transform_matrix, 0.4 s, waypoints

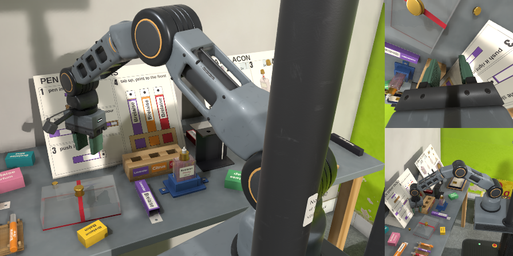R 609 129 121, 0 -1 -100, 89 47 0, 41. Base. Camera -219 390 586, 72 -53 -44, -58 -81 1
matrix: -0.465 0.885 0.003 0.609 0.885 0.465 -0.007 0.129 -0.008 -0.001 -1.000 0.121; gripper: 0.041
base: 0.000 0.000 0.000

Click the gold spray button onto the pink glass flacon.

matrix: -0.932 0.362 0.010 0.640 0.362 0.932 -0.001 0.217 -0.010 0.003 -1.000 0.063
